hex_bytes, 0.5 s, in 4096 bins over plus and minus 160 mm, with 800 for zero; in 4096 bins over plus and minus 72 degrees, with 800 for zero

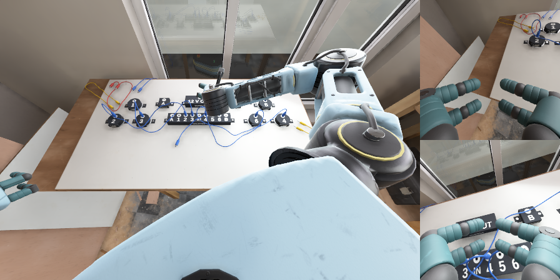R 15 426 458, 0 60 80, 97 20 -15, 15, tips 19 -15 109, 19 15 109, -19 15 109, -19 -16 109. L -546 393 88, -40 62 67, 92 23 32, 26, tips 19 21 109, 19 -21 109, -19 -21 109, -19 21 109. Base. Head -30 61. Camera 575, 0 88 48, 100 0 0

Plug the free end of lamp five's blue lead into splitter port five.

43C66154D71D527825DE7800800800800800800800800800800800800800800800800800800C5A800800800800800800800800800800800800800800800800800
